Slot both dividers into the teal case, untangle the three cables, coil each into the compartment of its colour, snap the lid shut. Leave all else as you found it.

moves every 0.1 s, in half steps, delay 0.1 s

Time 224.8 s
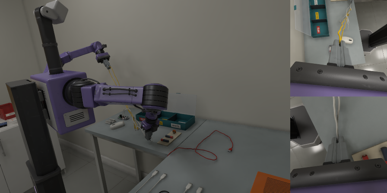C515 R488633515478593530580500560003e502546423 L429538628543574448419506442003e340515608

R509496486 L496486505
R508496487 L495486506
R507496485 L495484506
R507496485 L495484506
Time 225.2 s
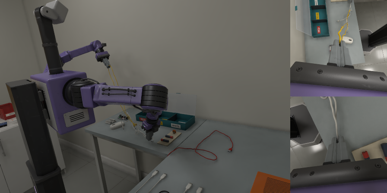C515 R490633513478593530580500560003e501546421 L429535629543574448419506442003e340514607

R509496486 L496486505
R508498487 L496486505
R508498487 L496486505
R507498485 L496486505
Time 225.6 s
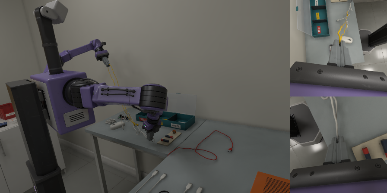C515 R491632511478593530580500560003e500546419 L428533630543574448419506442003e341513607

R508496484 L496486505
R508496487 L496486505
hold
hold
